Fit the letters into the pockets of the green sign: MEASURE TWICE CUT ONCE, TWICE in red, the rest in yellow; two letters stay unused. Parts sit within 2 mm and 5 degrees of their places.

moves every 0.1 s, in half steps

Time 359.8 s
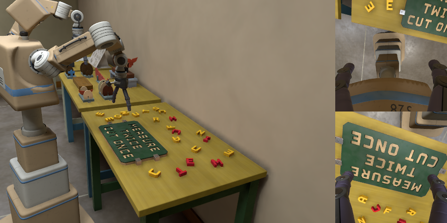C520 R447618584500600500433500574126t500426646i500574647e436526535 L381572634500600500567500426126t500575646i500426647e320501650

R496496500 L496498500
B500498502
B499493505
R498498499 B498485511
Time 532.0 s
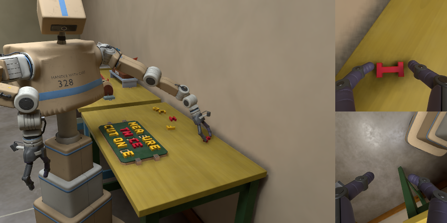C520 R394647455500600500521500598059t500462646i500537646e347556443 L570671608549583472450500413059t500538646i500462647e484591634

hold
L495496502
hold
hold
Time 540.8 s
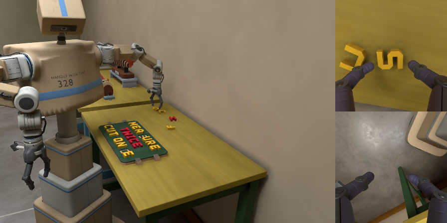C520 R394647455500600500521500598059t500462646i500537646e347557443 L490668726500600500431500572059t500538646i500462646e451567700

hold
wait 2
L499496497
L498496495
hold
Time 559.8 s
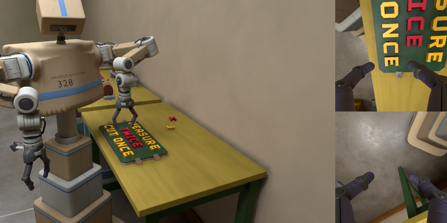C520 R394648454500600500521500598059t500462646i500537646e347556443 L456637559499600501589500546058t500538646i500463646e479544602

hold
hold
hold
hold
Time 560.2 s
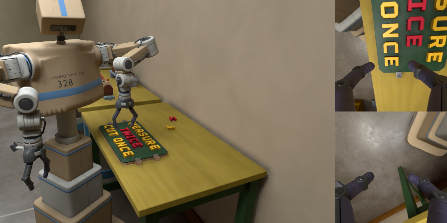C520 R394648454500600500521500598059t500462646i500537646e347556443 L456637559499600501589500546058t500538646i500463646e479544602

done
